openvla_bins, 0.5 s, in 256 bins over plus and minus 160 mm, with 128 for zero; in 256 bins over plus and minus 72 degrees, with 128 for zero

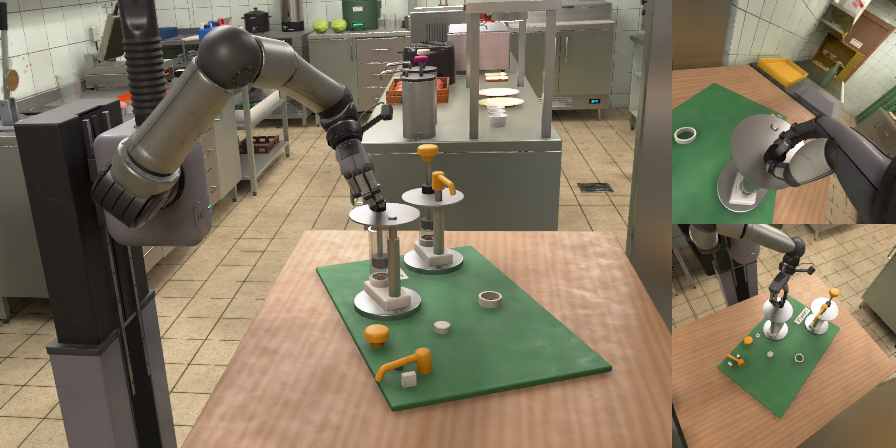R 70 -39 1246, 39 89 26, -5 30 -95, 18, tips 13 25 104, 20 56 105, 6 56 105, -8 36 47. Base. Camera 583, -5 -94 -34

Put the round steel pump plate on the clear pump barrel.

129 142 133 128 128 128 10 128 128 128 128 128 128 128 128 128 128 128 128 128 128 128
